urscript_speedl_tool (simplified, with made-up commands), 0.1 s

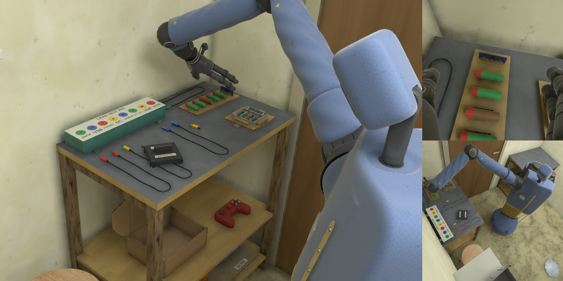R 62 760 1812, 48 68 55, 81 -11 -58, 152, tips 0 -92 177, 15 91 178, -15 90 178. Base. Camera 858, 3 50 87, 100 -6 0

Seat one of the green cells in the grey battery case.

speedl(in_tool([0.006, -0.002, -0.003, -0.01, 0.01, -0.06]), a=5)
rq_move(0)
set_thumb([0.000, 0.000, 0.000])
set_index([0.000, 0.000, 0.000])
set_middle([0.000, 0.000, 0.000])
set_base([0.000, 0.000, 0.00])
